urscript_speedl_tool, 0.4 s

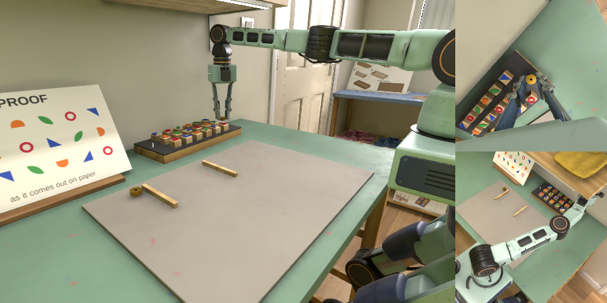R -21 226 1004, 0 100 0, 94 0 33, 25. Base. Camera 301, 0 36 93, 100 0 0

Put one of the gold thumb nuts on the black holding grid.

speedl(in_tool([0.000, 0.000, 0.025, 0.00, 0.00, 0.00]), a=5)
rq_move(229)
set_base([0.000, 0.000, 0.000])
